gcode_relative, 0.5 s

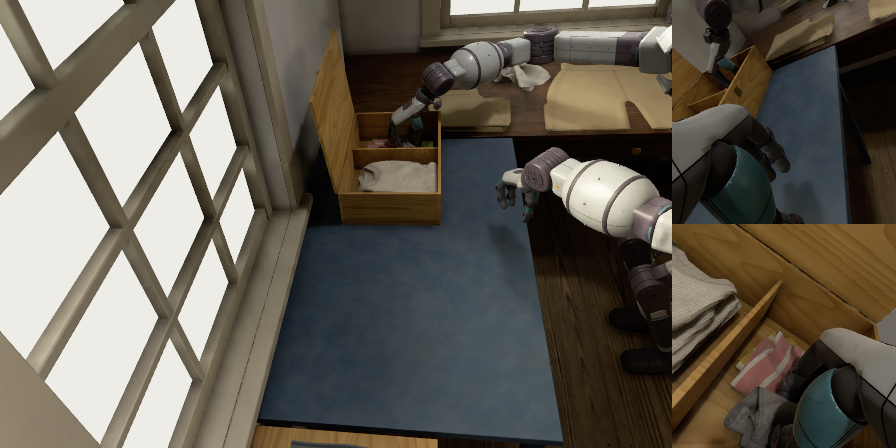R 929 -201 49, -6 0 -100, 100 1 -6, 23, tips 20 36 153, 30 79 155, 6 80 155. L 606 215 109, 0 0 -100, -47 88 0, 50, tips 21 -23 153, 30 -94 154, 5 -93 154. Base. Camera 829 1408 1156, 18 -72 -67, -98 -14 -11

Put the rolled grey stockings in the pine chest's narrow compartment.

T1 G91 G1 X4.5 Y0.4 Z2.0 A-0.1 B-5.1 C-0.2 S42.6
T1 M100 (thumb) 1.3 -4.1 -0.5
T1 M100 (index) 0.1 2.8 -0.3
T1 M100 (middle) 0.0 2.8 -0.6
T2 G91 G1 X0.0 Y0.0 Z0.0 A0.0 B0.0 C0.0 S50.5
